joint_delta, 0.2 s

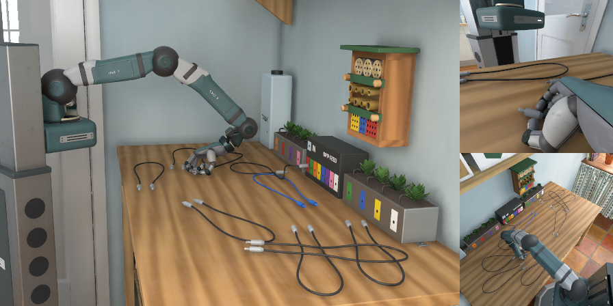R joints 33 70 65 97 -126, 403 -263 -3, -60 -19 -78, -30 95 0, 10, tips 18 30 106, 18 65 107, 6 44 74. Torso joints 649. Base. Camera -735 -1616 479, 67 71 -22, 73 -69 2

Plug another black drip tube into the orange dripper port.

R500504498498501497t500504501i500496501m500500500 B500500500
